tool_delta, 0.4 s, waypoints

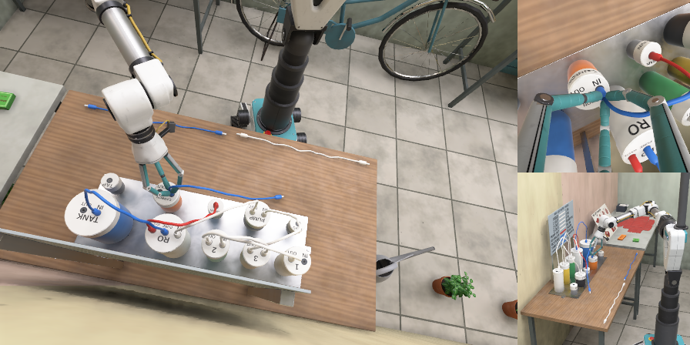R -158 766 250, 17 93 -32, 45 -37 -82, 5, tips 0 -9 197, 7 6 199, -6 6 199. Base. Camera 909, 12 92 38, 99 -13 0

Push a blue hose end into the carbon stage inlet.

R499488514502501501495t500501500i489492496m510492496 B500500500
